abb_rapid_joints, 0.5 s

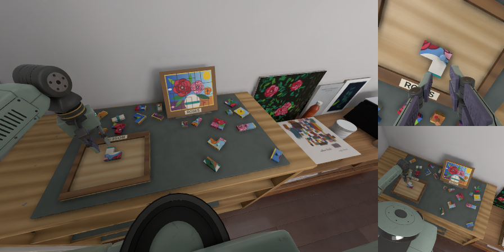R joints -95 104 73 113 70 100 133, 566 249 79, 0 0 -100, -43 90 0, 28. Torso joints 606. Base. Camera 234 -16 465, 67 -14 -73, -20 -98 0
MoveAbsJ [-95.3,103.6,72.5,113.1,70.1,100.2,132.9], vmax, fine, tool0;
g_MoveTo 27.8;
Set_torso [605.8];
Set_base [0.0,0.0,0.0];

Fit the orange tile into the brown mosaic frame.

MoveAbsJ [-80.4,105.0,80.5,90.6,74.8,98.9,126.8], vmax, fine, tool0;
Set_base [-0.2,-0.1,0.0];
